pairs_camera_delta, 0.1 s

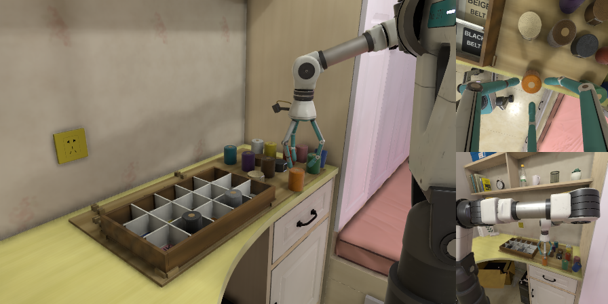R 225 33 1070, 0 94 34, 79 -21 58, 60, tips 0 -37 200, 31 18 199, -31 18 199. Base. Camera 494, 0 -94 -34

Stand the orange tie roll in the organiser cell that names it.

position x=+0 y=+7 z=+2 thumb thumb_x=+0 thumb_y=+0 thumb_z=+0 index index_x=+0 index_y=+0 index_z=+0 middle middle_x=+0 middle_y=+0 middle_z=+0 | base forward=+0 left=+0 turn_left=+0.0
